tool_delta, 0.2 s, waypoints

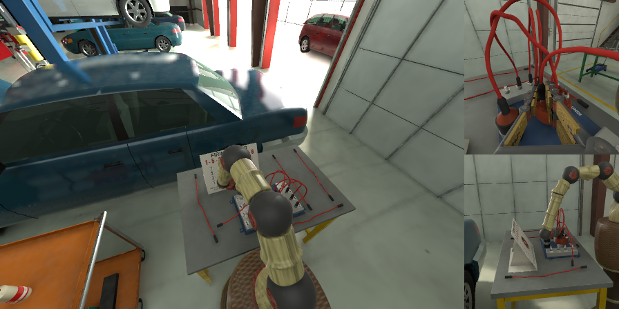R 212 871 503, 95 26 -16, -16 0 -99, 17. Base. Camera 1010, 0 72 70, 100 0 0

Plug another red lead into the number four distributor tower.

R491501502500500500484 B500500500
